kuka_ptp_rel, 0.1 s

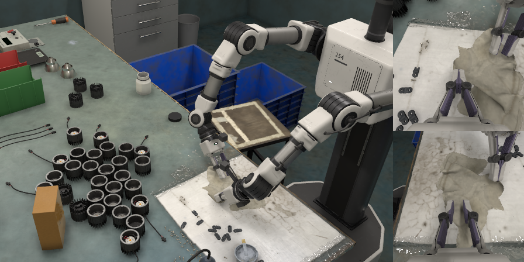R joints 107 2 82 66 -51 32, 599 -108 28, 0 72 -69, 100 1 0, 20. L joints 98 -13 52 61 -49 64, 692 -27 28, 6 -67 -74, -100 -8 0, 0. Torso joints 619. Camera 1404 722 1060, -50 -63 -59, -80 60 4

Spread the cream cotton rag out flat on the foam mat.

R: GRIP(20.4)
L: PTP_REL {A1 -0.66, A2 0.50, A3 -1.74, A4 -0.81, A5 -0.36, A6 1.74}
